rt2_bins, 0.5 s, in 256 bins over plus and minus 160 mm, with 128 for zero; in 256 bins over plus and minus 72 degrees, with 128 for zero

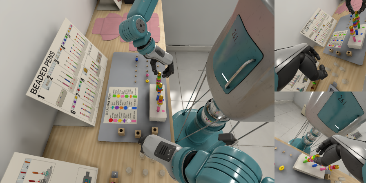R 361 -15 176, -1 1 -100, -98 21 1, 18, tips 15 30 125, 24 63 125, 6 63 125. L 393 311 212, 0 0 -100, -86 51 0, 13, tips 17 -27 106, 17 -66 107, 6 -44 74. Base. Camera 438 398 660, 2 -55 -84, -100 -3 -1

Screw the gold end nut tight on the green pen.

0 128 128 128 128 128 185 240 128 134 128 128 123 128 128 123 128 128 128 128 128 128 128 220 128 128 128 128 128 128 128 128 128 128 128 128
